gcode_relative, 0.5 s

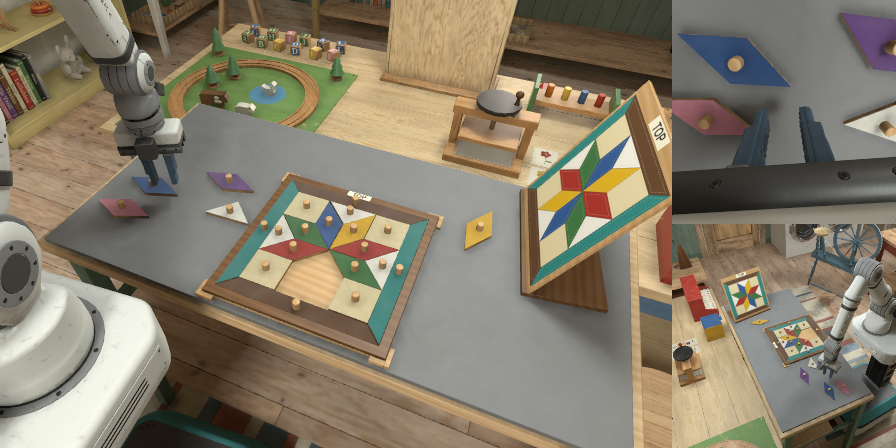R 467 93 78, 0 0 -100, 38 -92 0, 27. Camera -98 -437 680, 66 21 -72, 30 -95 1

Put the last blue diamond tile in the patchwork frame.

G91 G1 X20.1 Y48.0 Z-11.2 A-0.3 B0.0 C3.2 S27.3
